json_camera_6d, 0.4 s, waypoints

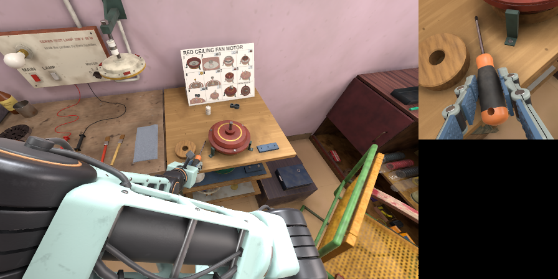R -64 108 733, 21 -9 97, 96 23 -19, 32. Base. Camera 668, 0 -62 -78
{"arm": {"position": [-0.064, 0.108, 0.733], "rotation": [0.206, -0.969, -0.133, 0.956, 0.229, -0.185], "gripper": 0.032}, "base": [0.000, 0.000, 0.000]}

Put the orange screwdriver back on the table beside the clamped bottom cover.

{"arm": {"position": [-0.068, 0.052, 0.686], "rotation": [0.228, -0.965, -0.127, 0.947, 0.250, -0.203], "gripper": 0.019}, "base": [0.000, 0.000, 0.000]}
